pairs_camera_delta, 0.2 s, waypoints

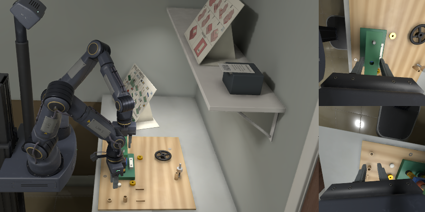R -194 330 1663, -8 88 47, -34 -46 82, 32. L -173 188 1863, -7 88 46, 99 2 11, 46. Base. Camera 1190, 8 -88 -47

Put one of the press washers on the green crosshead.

R: position x=-1 y=-9 z=+0 | L: position x=+1 y=-12 z=-7 | base forward=+0 left=+0 turn_left=+0.0
